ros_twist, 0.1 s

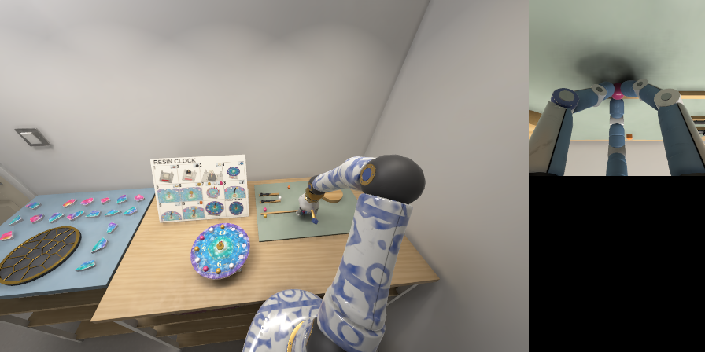R 553 -103 28, 30 0 -96, 47 87 15, 10, tips 0 -12 146, 12 7 146, -12 7 146. Base. Camera 25 142 704, 77 -8 -64, -10 -99 0

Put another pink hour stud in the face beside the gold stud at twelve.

twist: {linear: {x: -0.007, y: 0.033, z: 0.135}, angular: {x: 0.00, y: 0.00, z: 0.09}}
gripper: {position: 0.000}
thumb: {thumb_x: 0.000, thumb_y: 0.000, thumb_z: 0.000}
index: {index_x: 0.000, index_y: 0.000, index_z: 0.000}
middle: {middle_x: 0.000, middle_y: 0.000, middle_z: 0.000}
cmd_vel: {linear: {x: 0.000, y: 0.000}, angular: {z: 0.00}}
